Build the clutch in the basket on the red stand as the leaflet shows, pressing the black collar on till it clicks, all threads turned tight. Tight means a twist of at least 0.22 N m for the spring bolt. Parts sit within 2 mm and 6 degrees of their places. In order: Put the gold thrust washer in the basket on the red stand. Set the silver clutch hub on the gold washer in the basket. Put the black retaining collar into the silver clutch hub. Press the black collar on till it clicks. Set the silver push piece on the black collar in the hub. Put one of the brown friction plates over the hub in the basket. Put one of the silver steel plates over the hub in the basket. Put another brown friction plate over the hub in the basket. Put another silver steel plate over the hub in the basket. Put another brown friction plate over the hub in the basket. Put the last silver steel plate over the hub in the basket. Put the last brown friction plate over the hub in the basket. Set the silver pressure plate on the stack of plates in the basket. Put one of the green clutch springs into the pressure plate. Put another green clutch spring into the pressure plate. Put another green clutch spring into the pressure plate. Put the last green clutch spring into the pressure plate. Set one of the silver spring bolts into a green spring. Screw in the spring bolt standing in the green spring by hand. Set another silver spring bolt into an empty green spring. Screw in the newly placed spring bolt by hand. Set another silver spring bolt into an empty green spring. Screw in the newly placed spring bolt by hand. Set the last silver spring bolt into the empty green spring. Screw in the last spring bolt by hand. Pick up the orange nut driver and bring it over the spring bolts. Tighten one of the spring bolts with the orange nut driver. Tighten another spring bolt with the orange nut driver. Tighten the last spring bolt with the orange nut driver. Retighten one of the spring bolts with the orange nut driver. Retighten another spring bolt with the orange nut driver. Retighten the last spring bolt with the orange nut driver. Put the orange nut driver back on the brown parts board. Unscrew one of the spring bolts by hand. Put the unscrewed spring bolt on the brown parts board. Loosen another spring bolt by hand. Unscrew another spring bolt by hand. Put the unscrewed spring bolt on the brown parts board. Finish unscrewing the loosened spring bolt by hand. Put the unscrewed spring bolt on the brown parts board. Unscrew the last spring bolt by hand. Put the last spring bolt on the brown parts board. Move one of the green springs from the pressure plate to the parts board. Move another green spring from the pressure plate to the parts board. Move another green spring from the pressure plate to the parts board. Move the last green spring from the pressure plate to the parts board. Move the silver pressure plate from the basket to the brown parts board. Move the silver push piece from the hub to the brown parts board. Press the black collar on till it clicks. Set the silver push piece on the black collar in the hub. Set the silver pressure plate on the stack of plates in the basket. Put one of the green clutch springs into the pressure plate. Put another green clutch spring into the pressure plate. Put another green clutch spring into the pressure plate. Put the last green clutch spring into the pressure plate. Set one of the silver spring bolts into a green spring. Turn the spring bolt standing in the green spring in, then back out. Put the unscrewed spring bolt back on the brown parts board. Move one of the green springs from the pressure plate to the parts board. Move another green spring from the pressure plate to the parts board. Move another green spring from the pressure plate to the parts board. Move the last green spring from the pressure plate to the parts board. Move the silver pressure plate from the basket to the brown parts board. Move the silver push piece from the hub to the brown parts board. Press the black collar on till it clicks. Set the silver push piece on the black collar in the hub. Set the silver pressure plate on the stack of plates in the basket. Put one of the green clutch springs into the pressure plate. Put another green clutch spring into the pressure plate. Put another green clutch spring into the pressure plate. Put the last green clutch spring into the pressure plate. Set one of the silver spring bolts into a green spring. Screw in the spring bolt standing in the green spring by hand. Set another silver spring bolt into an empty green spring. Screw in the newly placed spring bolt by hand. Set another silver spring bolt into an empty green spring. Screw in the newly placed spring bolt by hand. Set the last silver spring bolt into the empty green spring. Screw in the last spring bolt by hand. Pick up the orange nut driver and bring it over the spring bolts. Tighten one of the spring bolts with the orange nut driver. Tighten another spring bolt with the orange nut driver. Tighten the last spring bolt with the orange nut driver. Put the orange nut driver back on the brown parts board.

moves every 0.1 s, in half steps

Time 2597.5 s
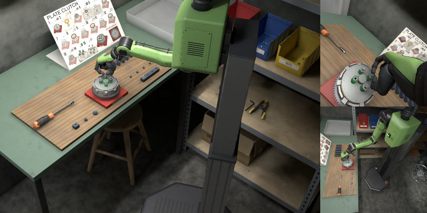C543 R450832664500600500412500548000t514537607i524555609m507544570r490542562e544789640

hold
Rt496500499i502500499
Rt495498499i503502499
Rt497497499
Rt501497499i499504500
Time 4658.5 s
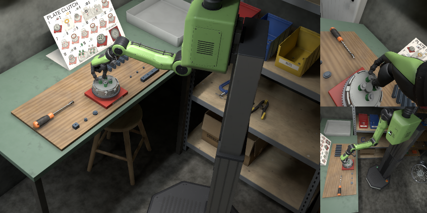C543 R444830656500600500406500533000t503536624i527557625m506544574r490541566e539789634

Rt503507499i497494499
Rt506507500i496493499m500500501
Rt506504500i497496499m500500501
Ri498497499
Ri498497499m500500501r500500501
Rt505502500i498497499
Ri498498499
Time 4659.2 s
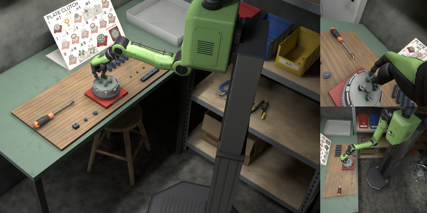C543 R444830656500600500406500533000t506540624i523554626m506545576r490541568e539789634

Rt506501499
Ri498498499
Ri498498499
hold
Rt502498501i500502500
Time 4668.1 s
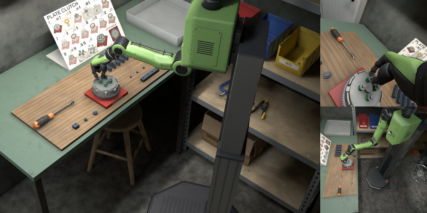C543 R444829656500600500406500533000t507539625i522554625m506545576r490541568e539789634

Ri498497498
Rt506502499i498497498
hold
hold
Rt502499500i500501500
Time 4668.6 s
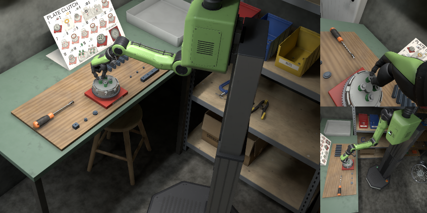C543 R444830656500600500406500533000t508538624i521555625m506545576r490541568e539789634

Rt500496500i501503500
Rt499495500i502505500m500500501
Ri503503500
Rt497500500i503501500
Rt496503500i504498500
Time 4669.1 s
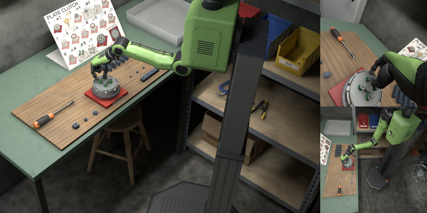C543 R444830656500600500406500533003t506533624i524559625m506545576r490541568e539789634

Rt496504500i504497500
Rt499504500i502496500
Rt502505500i498495499
Rt505506500i496494499
Rt506506500i496494499
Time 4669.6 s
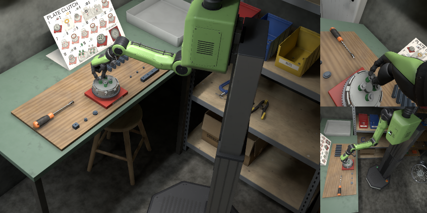C543 R444830656500600500406500533000t506540624i525553625m506545576r490541568e539789634

Rt505503500i497496499
Ri498497499
hold
hold
Rt505502500
Ri498498499
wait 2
Rt505503499
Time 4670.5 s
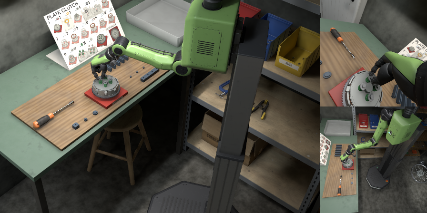C543 R444829656500600500406500533000t507539625i522554625m506545576r490541568e539789634

Rt500498500i502501500
Rt498496500i504504500
Rt497497500
Ri502502500
Rt498500500i502500500
Rt498501500i502498500
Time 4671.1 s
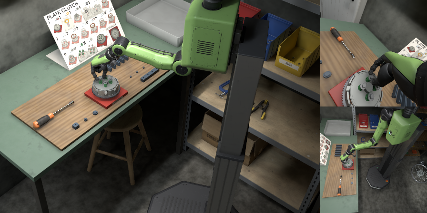C543 R444830656500600500406500533001t504535624i526557625m506545576r490541568e539789634

Rt499503500i501498500
Rt502504500i499497500
Rt504505500i496495499
Rt506506499i495494498
Rt506503500
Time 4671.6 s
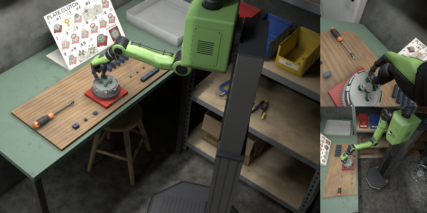C543 R444830656500600500406500533000t506540624i524553625m506545576r490541568e539789634

Ri498497499
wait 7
Rt503504499
Rt500501500i501499500
Rt497498500i503502500
Rt497496500i504503500
Rt500495500i500505500
Rt505494500i496506500
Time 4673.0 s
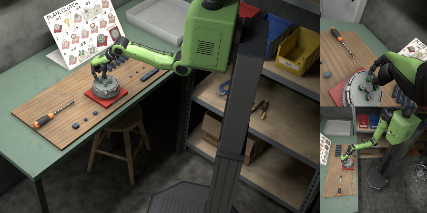C543 R444830656500600500406500533000t504536624i526556625m506545576r490541568e539789634

Rt509494500i492505500
Rt509496500i492503500
Rt500501500i500500501
Rt502500500i497502501m500499498r500499499
Rt502500500i497501500
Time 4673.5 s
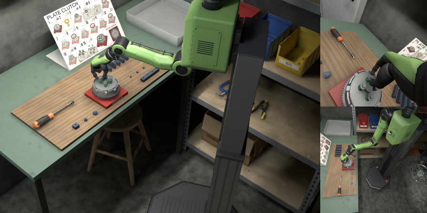C543 R444830656500600500406500533005t511532625i519561626m506544576r490541568e539789634

Rt504506500i497496500
Ri499494500
Rt501501500i500494500
Rt501504499i500496499r500500499
Rt501507498i501495498m500500498r500500497
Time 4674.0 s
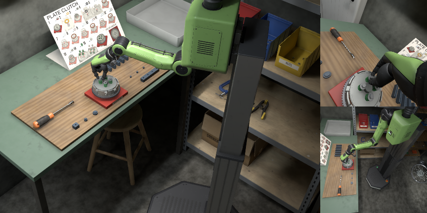C543 R444829656500600500406500533002t514533625i516558626m506544575r490540567e539789634

Rm500500497
Rt501508498i501495498m500500497r500500497
Rm500500497r500500497
Rm500500497
hold
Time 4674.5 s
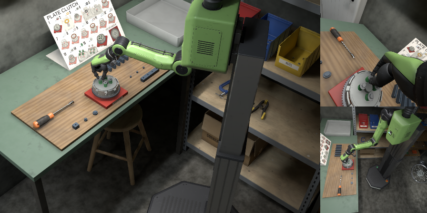C543 R444830656500600500406500533001t514535625i516557625m506544570r490540562e539789634

hold
Rm500500499r500501499
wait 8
Rt500501499i500499499m500500501r500500501
Rt500496500i501504500m500500503r500500502
Rt499496500r500500503
Rt495498500i505503500m500500503r500500503
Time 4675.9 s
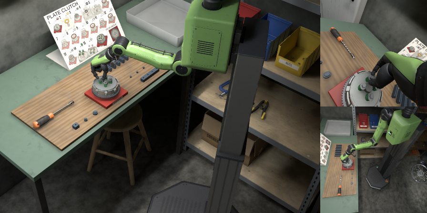C543 R444830656500600500406500533006t514532625i517560625m506544572r490541563e539789634

Rt491502500i508499500m500500502
Rt489505500i509495500m500500502r500500502
Rt493506500i506494500m500501502
Rt499506500i501494500r500500502
Rt504507500i497494499
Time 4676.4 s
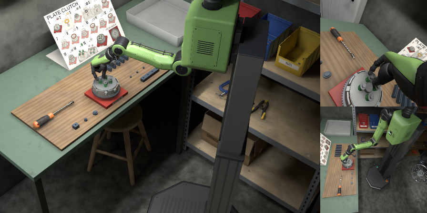C543 R444830656500600500406500533000t503538625i526555626m506545574r490541566e539789634

Rt507506500i496494499m500500501
Rt506503500
Ri498497499
Rm500500501r500500501
Rt505502500i498498499
hold
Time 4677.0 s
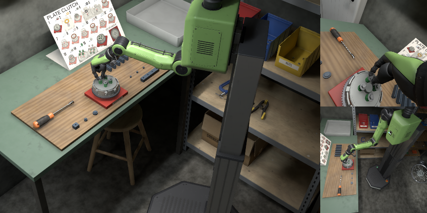C543 R444830656500600500406500533000t506540625i523553625m506545576r490541567e539789634

Ri498498499
Rt506502499i497498498
hold
Rt506502499
Rt502498500i501502500
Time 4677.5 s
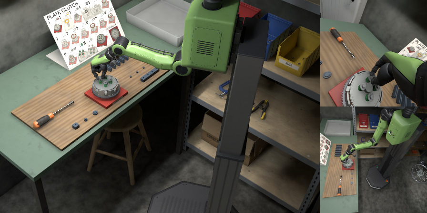C543 R444830656500600500406500533000t508538625i520555625m506545576r490541567e539789634

Rt500495500i502504500
Rt499495500i503505500
Rt498497500i503503500
Rt496501500i504500500
Rt495503500i504497500
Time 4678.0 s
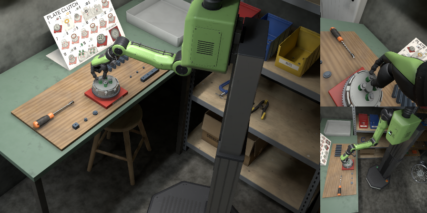C543 R444830656500600500406500533004t506533625i524559625m506545576r490541567e539789634

Rt496504500i504496500
Rt500504500i501496500
Rt503505500i497495500
Rt506506500i495494499
Rt506504500
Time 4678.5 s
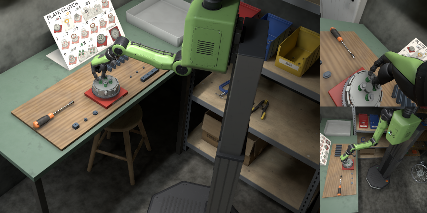C543 R444830656500600500406500533000t505539625i525553625m506545576r490541567e539789634

hold
Ri498497499
Rt504502500
hold
Rt505502500
hold
Ri498497499
hold
Rt501499500i500501500
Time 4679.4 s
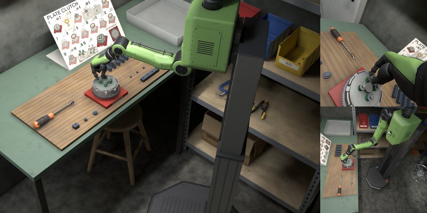C543 R444829656500600500406500533000t506539625i522554625m506545576r490541567e539789634

Rt499497500i502502500
Rt498496500i504504500
Rt498497500i503503500
Rt498499500i503501500
Rt498501500i502499500
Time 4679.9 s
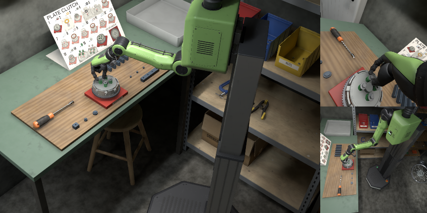C543 R444830656500600500406500533001t504535625i526557625m506545576r490541567e539789634

Rt498502500i502498500
Rt499503500i500497500
Rt502504500i498496500
Rt506505500i496494499
Rt507506499i496494498
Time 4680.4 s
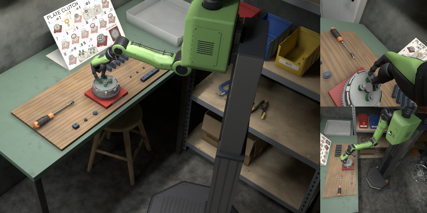C543 R444830656500600500406500533000t505539625i525553626m506545576r490541567e539789634

Rt506503500i497496499
hold
Ri498497499
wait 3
Ri499497499
hold
hold
Rt503502500
Rt500499500i502501499
Rt497496500i504503500
Rt498496500i503504500
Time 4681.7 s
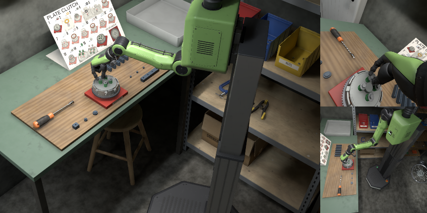C543 R444830656500600500406500533000t504537625i526555625m506545576r490541567e539789634

Rt501494500i499505500
Rt506494500i494505500
Rt509495500i492504500
Rt499500500i501500500
Rt501501500i499501500m500499499
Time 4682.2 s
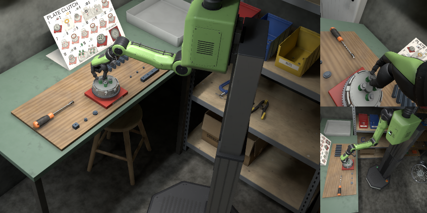C543 R444830656500600500406500533006t509532625i522561625m506545576r490541567e539789634

Rt505500499i496502500m500499498r500499499
hold
hold
Rt501505500i499496500
Rt500504500
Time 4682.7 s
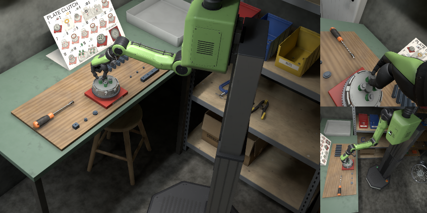C543 R444830656500600500406500533004t515533624i516561626m506544574r490540566e539789634

Rt500504500i500495500
Rt500499500i500495500
Rt500502499i500498499
Rt500506498i500496498m500500498r500500498
Rm500500497r500500497
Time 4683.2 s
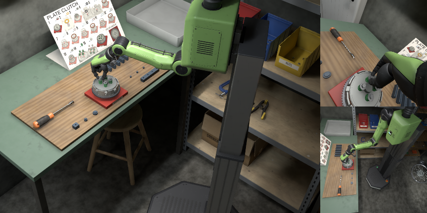C543 R444830656500600500406500533002t515534624i516557625m506544573r490540565e539789634

Rm500500497
Rm500500497r500500497
Rt501505499m500500497
Rr500501498
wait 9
Rt500503499i500498499m500500501r500500501
Rt500496500i500504500m500500502r500500502
Rt499495500i501505500m500500503r500500503
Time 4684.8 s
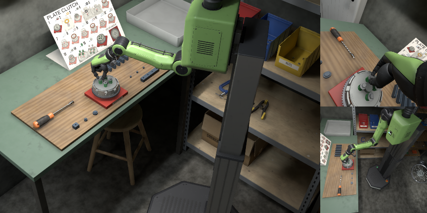C543 R444830656500600500406500533002t515534624i516558625m507544570r490541562e539789634

Rt496497500i504503500m500500503r500500503
Rt492501500i508499500m500500503
Rt490505500i510496500r500500502
Rt492506500i507494500m500501502
Rt497506500i502494500r500500502
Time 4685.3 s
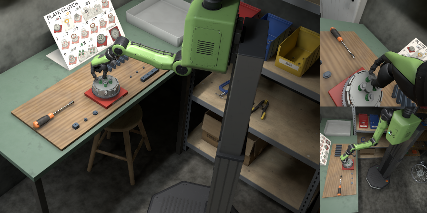C543 R444830656500600500406500533001t504535624i527558625m507544574r490541566e539789634

Rt503506499i498494499
Rt506507500i496494499m500500501
Rt506504500
Ri497497499
Rm500500501r500500501
Ri498498499
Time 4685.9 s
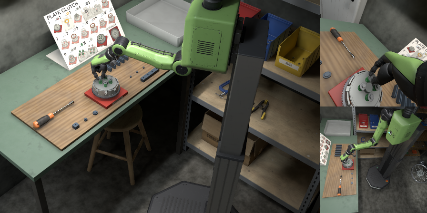C543 R444830656500600500406500533000t506539624i523554625m507545576r490541568e539789634

Rt505502499i498498499
hold
Rt506502499i498498499
hold
Ri498498499
Rt501498500i499502500
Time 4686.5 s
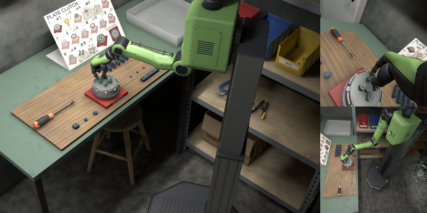C543 R444829656500600500406500533000t509537624i520555625m507545576r490541568e539789634

Rt499496500i501504500
Rt499495500i503505500
Rt498497500
Rt496500500i504500500
Rt495503500i504497500
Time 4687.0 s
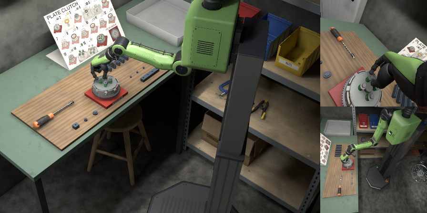C543 R444830656500600500406500533004t506533624i524559625m507545576r490541568e539789634

Rt495504500i504496500
Rt499504500i502496500
Rt503505500i499495499
Rt506506500i496494499
Rt506506500i496494499
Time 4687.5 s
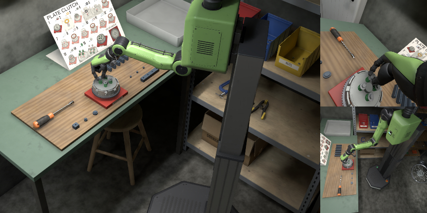C543 R444830656500600500406500533000t506539624i525553625m507545576r490541568e539789634

Rt505503500i497497500
Ri498497499
hold
hold
Ri498498499
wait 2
Rt505502499
hold
Rt499498500i502502500
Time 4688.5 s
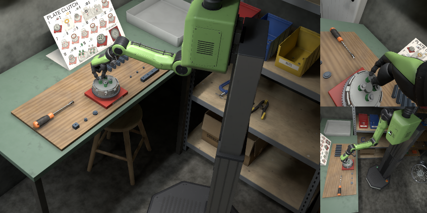C543 R444830656500600500406500533000t507538624i522554625m507545576r490541568e539789634

Rt497496500i504504500
hold
Rt497498500i503502500
Rt498501500i502500500
Rt498502500i502499500
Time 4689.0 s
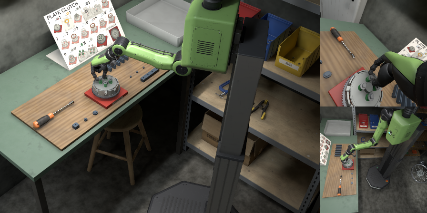C543 R444830656500600500406500533001t503535624i527558625m507545576r490541568e539789634

Rt500503500i501498500
Rt502503500i498496499
Rt505505500i496494499
Rt506506500i495494499
Rt506503500
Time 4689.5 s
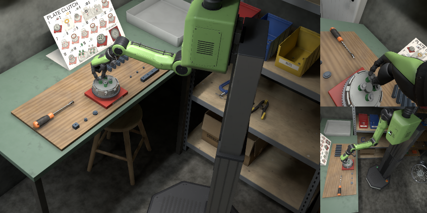C543 R444830656500600500406500533000t505540624i525553625m507545576r490541568e539789634

Ri498497499
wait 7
Rt502503499
Rt499500499i501500499
Rt497497500i504503500
Rt497496500i503504500
Rt501495500i500505500
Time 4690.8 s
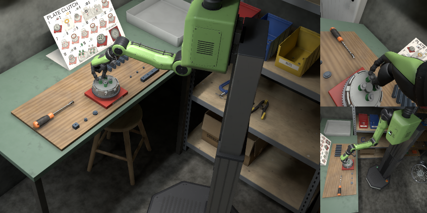C543 R444830656500600500406500533000t504537624i527556625m507545576r490541568e539789634

Rt505494500i494506500
Rt509494500i491505500
Rt501500500i499500500
Rt500501500i500500501
Rt504499500i496502500m500499498r500499498
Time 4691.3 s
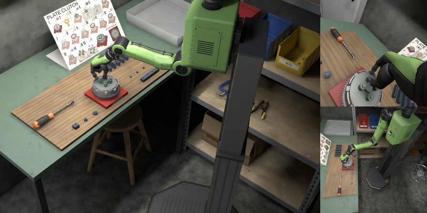C543 R444830656500600500406500533005t509533624i522561625m507545576r490541568e539789634

Rt506498500i494503500
Rt505495500i495504500
Ri498503500
hold
hold
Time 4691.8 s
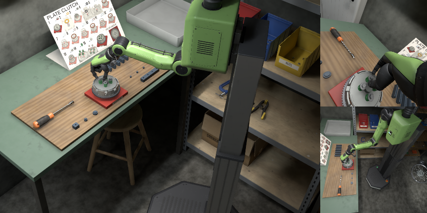C543 R444830656500600500406500533012t515528624i515565625m507544574r490540566e539789634

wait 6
R500500500502498500500
hold
R498500500502496498500
R498500500502496498500
R498500500502496498500
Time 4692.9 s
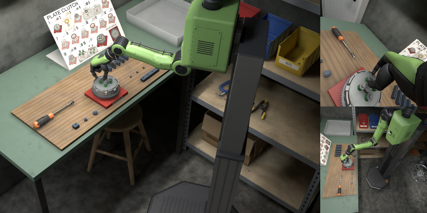C543 R444830657501600501405500531012t515528624i515565625m507544574r490540566e538788634

R500502498502496498500
R500500498502496498500
R500500500502496498500
R500500500502496498500
R500500500502496498500
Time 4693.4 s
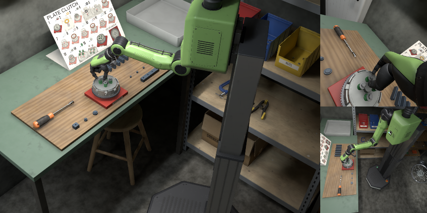C543 R444830656503600503404502527012t515528624i515565625m507544574r490540566e538788634

R500500498502496498500
R500500498502496498500
R500502500502496498500
R498502500502496498500
R498502500502496498500
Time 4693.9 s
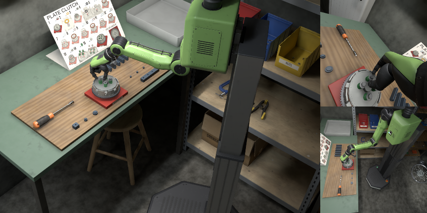C543 R444830656504600505403503524012t515528624i515565625m507544574r490540566e537788634

R500500498502496498500
R500500498502496498500
R500500500502496498500
R500502500502496498500
R500502500502496498500
